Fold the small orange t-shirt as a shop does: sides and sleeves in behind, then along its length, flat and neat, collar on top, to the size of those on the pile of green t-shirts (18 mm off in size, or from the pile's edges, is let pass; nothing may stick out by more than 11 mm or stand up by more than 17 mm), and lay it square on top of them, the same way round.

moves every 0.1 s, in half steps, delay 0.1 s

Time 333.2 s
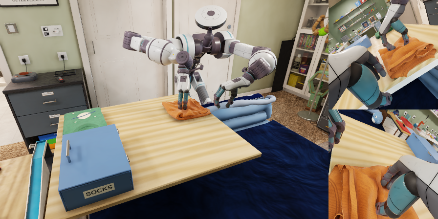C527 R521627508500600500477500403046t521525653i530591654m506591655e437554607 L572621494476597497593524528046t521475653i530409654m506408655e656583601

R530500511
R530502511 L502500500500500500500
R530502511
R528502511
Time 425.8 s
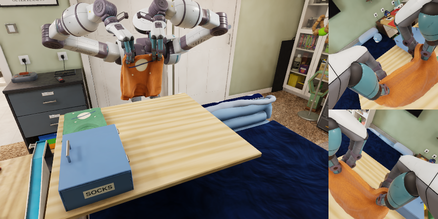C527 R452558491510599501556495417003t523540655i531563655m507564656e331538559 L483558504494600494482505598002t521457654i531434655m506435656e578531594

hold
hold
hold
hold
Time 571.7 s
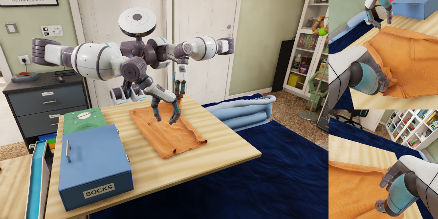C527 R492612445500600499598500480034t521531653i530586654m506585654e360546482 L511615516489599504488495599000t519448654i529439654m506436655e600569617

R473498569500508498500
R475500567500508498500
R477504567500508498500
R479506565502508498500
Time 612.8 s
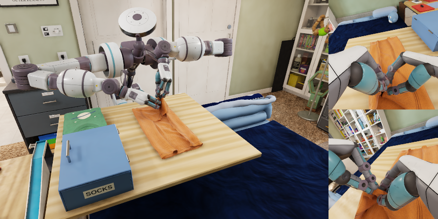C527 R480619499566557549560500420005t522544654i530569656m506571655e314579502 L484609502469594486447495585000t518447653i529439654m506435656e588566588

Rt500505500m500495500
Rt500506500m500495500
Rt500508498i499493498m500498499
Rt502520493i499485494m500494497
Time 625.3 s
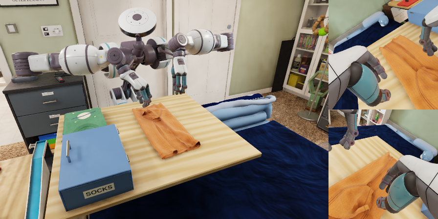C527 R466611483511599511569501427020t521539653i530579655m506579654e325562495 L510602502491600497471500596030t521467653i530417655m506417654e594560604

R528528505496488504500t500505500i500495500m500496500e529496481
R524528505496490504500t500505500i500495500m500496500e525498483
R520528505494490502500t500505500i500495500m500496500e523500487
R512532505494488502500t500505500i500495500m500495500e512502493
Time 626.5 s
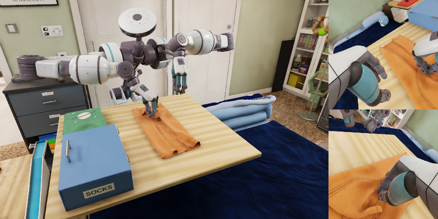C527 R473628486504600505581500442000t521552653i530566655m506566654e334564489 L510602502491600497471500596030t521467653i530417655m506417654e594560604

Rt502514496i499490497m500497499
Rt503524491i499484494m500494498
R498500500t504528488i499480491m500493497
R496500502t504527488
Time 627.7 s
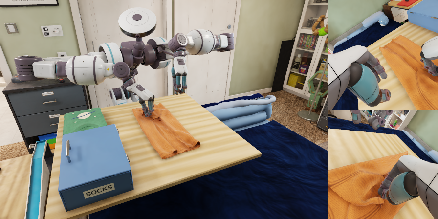C527 R468629489504600505583500444000t516559651i528564654m505566654e328566492 L510602502491600497471500596030t521467653i530417655m506417654e594560604

R479502511
R477504511500498500500
R477504511
R477504511
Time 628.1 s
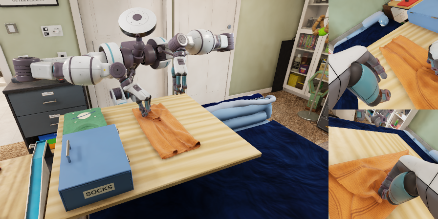C527 R463629491504600506584500446000t516559651i527564654m505566654e323568495 L510602502491600497471500596030t521467653i530417655m506417654e594560604

R479504513
R479504511
R484502507
R488502505
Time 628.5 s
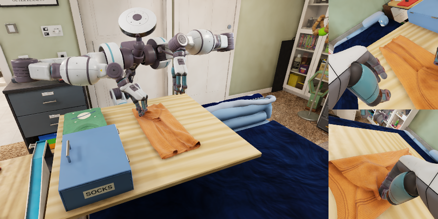C527 R459630494504600506584500446000t516559651i527564654m505566654e318570499 L510602502491600497471500596030t521467653i530417655m506417654e594560604

R492502504
hold
hold
hold
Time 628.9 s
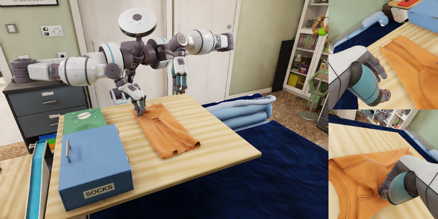C527 R457630494504600506584500446000t516559651i527564654m505566654e316571500 L510602502491600497471500596030t521467653i530417655m506417654e594560604

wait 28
R500502500
hold
R500504502
hold
hold
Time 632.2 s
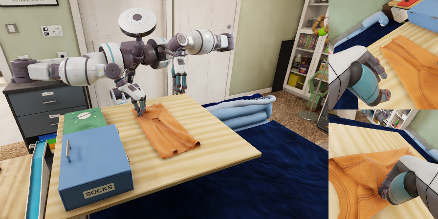C527 R457631494504600506584500446000t516559651i527564654m505566654e317571500 L510602502491600497471500596030t521467653i530417655m506417654e594560604

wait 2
R500494500 L500500496t500503500i500497500m500497500
R500484498500502500500 L502500490500502498500t500505500i500495500m500495500
R500470496500504500500 L505502480
R500458494500506500500 L507502472
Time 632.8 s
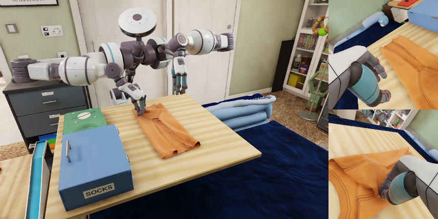C527 R457629494504600506584500445000t516559651i527564654m505566654e317571500 L510602501491600497471500596035t521469653i530414655m506414654e594560604

R503454488500510500500 L512502462498502498500
R507456480500512500500 L512502456
R512460466498512500500 L512506451498502498500
R516460451498514498500 L512508449498502498500
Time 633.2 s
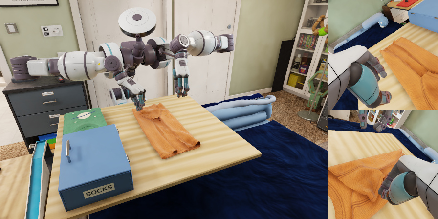C527 R458620492504600506580500440000t516559651i527564654m505566654e318567500 L512602494493600497473501596039t521472653i530412655m506412655e593561600

R523464441498516498500t506511495i502489496m501495498e523482483 L512508449498502498500e489502475
R525470433498516498500t506506497i503492497m500497499e531486479 L514506451498502498500e491500476
R527480433498514498500t504502498i502495498m500499500 L512506451496504496500e487500475
R525490433498512498500t503499499i501498499m500501500 L512508449
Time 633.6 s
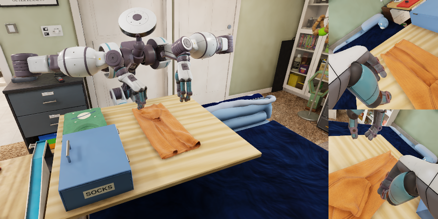C527 R462613480506600504573498432000t518558651i531564654m505566654e323563496 L515603483494600497474502597039t521472653i530412655m506412655e590562594

R525496435496510498500t502495501i500502501m500502501 L512508449498502498500
R525500437498508500500m499503501 L510510448498502500500
R527502437498508500500t501496501i500502501 L510510450498502500500
R527500437498508500500e535494480 L510512450498504500500
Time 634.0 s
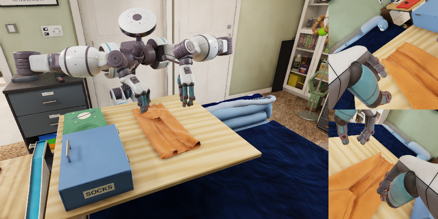C527 R467612466507600503568497427000t518555651i532564655m505568655e329560492 L518605472496600496476503597039t521472653i530412655m506412655e588564588

R527502435498508500500m501499500e533498479 L512512451
R529502433500506500500t502509496i500494497m501496498 L510512448498504500500
R529504433500506500500t504519492i499487494m501492497 L508514448e483508471
R529504433498508498500t504521491i499486494m501492496 L508516450498502502500e483504473
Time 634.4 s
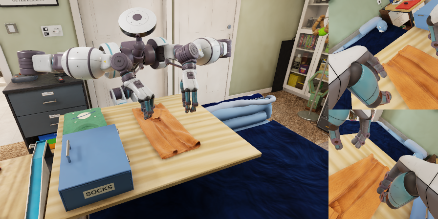C527 R473612452507600503564498423000t518553651i532564655m505567654e337558488 L520608461496600496479503598039t521472653i530412655m506412655e584566583

R529506431498508498500t503512495i499493497m501496498 L508516450498502502500
R531506429498506500500t501502499i498499500m501499500 L508516450498504500500
R531508431498506500500t501495502i498504502m500501501e547496480 L508520452
R529510435498506500500t500495502i499504502m500501501e543500482 L508516454498502500500
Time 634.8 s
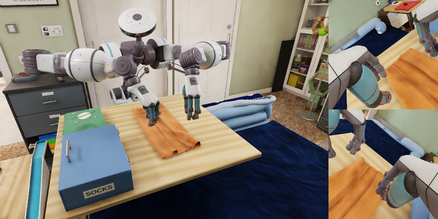C527 R480613438507600502560498420000t519557649i533562654m505566654e346556484 L521611451495600496481503598039t521472653i530412655m506412655e581568576

R527510443498506500500e539504484 L506514460498502502500
R522508453498506498500i500501500 L503512468
R516504467 L503510478500502500500
R509502478t502508497i499493497m501497498 L501504486
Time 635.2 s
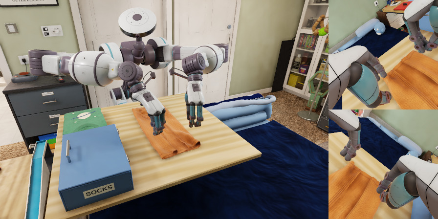C527 R485615425507600502556497417000t518553651i532566656m505567655e355557480 L523615442494600496483503598039t521472653i530412655m506412655e577571571

R504502490t503518492i499487494m501493496
Rt503520491i499486494m501492496 L500500498498500500500
R500500500t502511495i499493497m500495498 L502500500
Rt501502499i498500500m500498499
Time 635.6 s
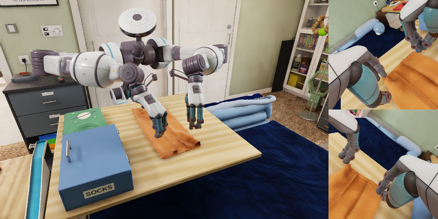C527 R487616423508600501556497417000t519558649i534561653m505566654e357557479 L523615440494600496483503599039t521472653i530412655m506412655e576572570

Rt500495501i498505502m500501500
Rt501494501i499505502
R502500498t501493502i500506502m500502501 L500500498
R504500494t500485502i501512502m500510501 L500500492
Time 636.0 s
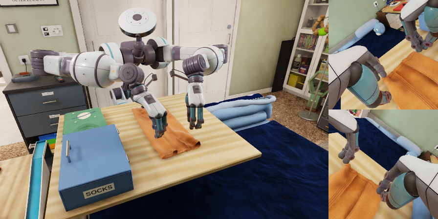C527 R487616422508600501556496417000t518555649i533564655m505567654e357557479 L523615440494600495483504599039t521472653i530412655m506412655e576572570

R509502488502500502500t500477502i501519502m500514500 L503502484
R511506478t501477501i499519501m500518500 L505506476502502500500
R515510475502498502500t501485501i499516500m500513500 L507510470
R515512473i498507498 L508512466502502500500
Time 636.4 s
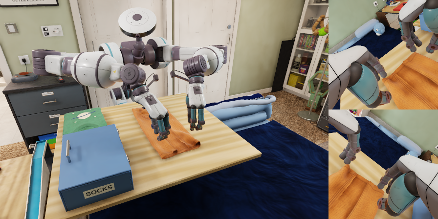C527 R488616420507600502556498417029t519532652i533583657m505581654e360557479 L524615437494600496484503599039t521472653i530412655m506412655e575572568

R515512475500498500500t501499501 L505512468e479504475
R513514477500498500500i499499499 L505514470502502502500e481502479
R511518478502498502500i499499500 L507516474
R513518481502498502500i499499500m501500500 L505518476502502500500
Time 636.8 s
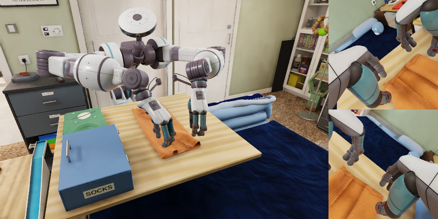C527 R491619415506600503557499418042t520526653i531589655m505588655e365557477 L525618430493600498485501599039t521472653i530412655m506412655e570573563

R511518482t501501500i499499499 L505520478
R509522484500498500500 L505520482502500500500
R507526488502498500500e514518493 L503524484
R507528488e514518493 L503526484
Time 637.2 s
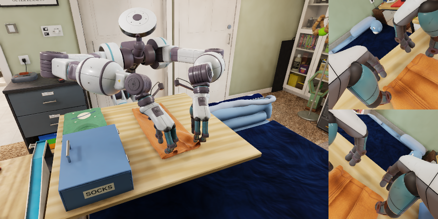C527 R494623411505600504559500419041t521527653i530588654m506588655e369559476 L526622426493600500486499599039t521472653i530412655m506412655e567576560

R507528488e512512495 L503532488
R506528490500500500500e512512495 L500532490502500500500
R504526494e508510496 L500528494
R502520496e508508496 L500520496
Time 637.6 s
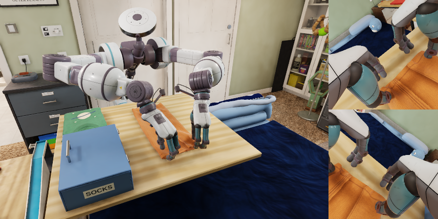C527 R495629409505600505559502419041t521527653i530588654m506588655e372562474 L527628423493600501486498599039t521472653i530412655m506412655e565579558

R500512500e506506496 L502512498
R500504500500500502500e504504498
Lt500501500
hold
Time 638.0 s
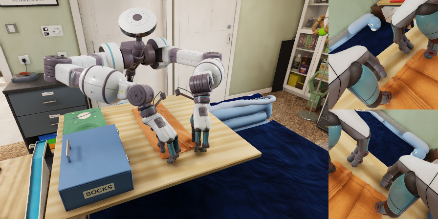C527 R495631408504600505559502419040t521527653i530588654m506588655e372563474 L527631423493600501486498599039t521472653i530412655m506412655e564580557

hold
hold
R500502502 L500502500
R500504502 L500504500
R500504500
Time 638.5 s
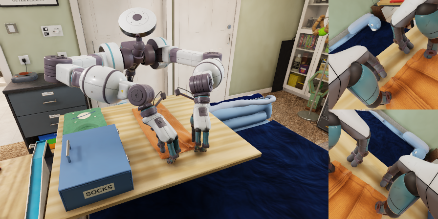C527 R495632408504600505559502419040t521527653i530588654m506588655e372563474 L527631423493600501486498599040t521472653i530412655m506412655e564581557

R500504498 Lt500501501
R500504500
R500504500 L500504500
hold
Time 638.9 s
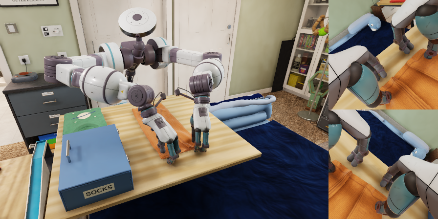C527 R495632408504600505559502419040t521527653i530588654m506588655e373563474 L527631423493600501486498599039t521472653i530412655m506412655e564581557

Lt500502500
R502504500t501500501
hold
hold
Lt500502500
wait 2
Lt500502500
R500506500498500498500 L500506500498500498500
R500506500496502498500t502500500 L500506500496500498500
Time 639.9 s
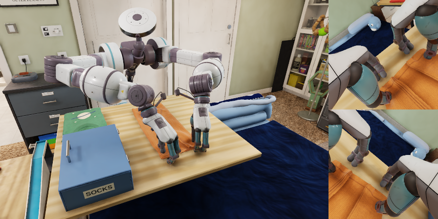C527 R495632408504600505559502419040t521528654i530588654m506588655e373563474 L527631423493600501486498599040t521472653i530412655m506412655e564581557

R500504500494502498500t502500499 L500506500494500498500
R500506500494500498500 L500506500494500498500
hold
R500506498498500498500 L498508500
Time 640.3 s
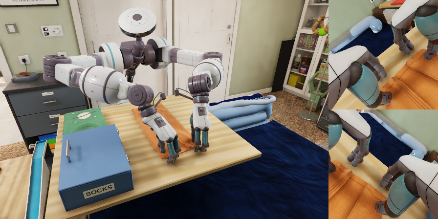C527 R495632409505600502559499419040t522528653i530588654m506588655e371563474 L527631423495600498486502599040t522473653i530412655m506412655e565581558

Lt499502501
hold
Rt501500501
hold
Rt500500501m500498500 Lt500499500i500502500m500502500
R500506502t500504500i500496500m500494500 L500508502t500495500i500506500m500505500
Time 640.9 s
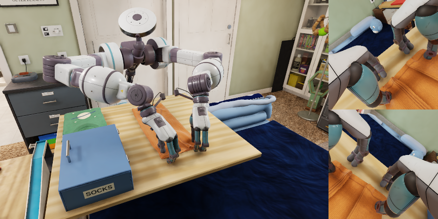C527 R495632408506600502559498419040t522528653i530588654m506588655e371563474 L527631423495600498486502599040t521472654i530412655m506412655e566581558

R498506504t500505500 L500508504t500495500m500505500
R496508504t500505500m500494500 L500508504t500495500i500506500m500505500
R496506502t500505500i500496500m500494500 L500508504t500495500i500506500m500505500
R498506502t500505500i500496500m500494500 L500508504t500495500i500506500m500505500
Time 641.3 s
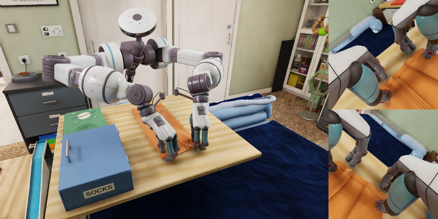C527 R495632410506600502559498419030t521532653i530584654m506581655e370563474 L527631424495600498486502599029t522468654i530419655m506418655e566581559

R498506502t500504500m500494500 L500506504t500495500i500506500m500505500
R498506502t500505500i500496501m500494500 L500506504t500494500i500506500m500505500
R496506502t501505500i500496501m500494500 L500508504t500494500i500506500m500505500
R496506504t500505500i500495500m500494500 L500508506t500494500i500506500m500505500
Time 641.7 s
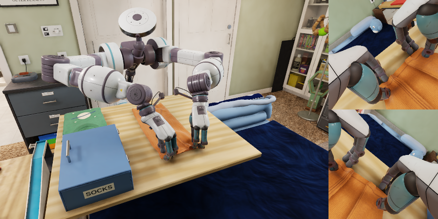C527 R494632410506600502559498419020t521537654i530579655m506574655e369563475 L526631425495600497486502599016t522462654i530427655m506424655e567581560

R496508504t500506500i500493500m500494500 L500506506t500493500i500506500m500505500
R498506502t500505500i500493500m500494500 L500508504t500494500i500507500m500505500
R498506502t500505500i500493500m500494500 L500508504t500493499i500507499m500505499
R498506502t500506499i500492499m500494499 Lt500493500i500507499m500506500
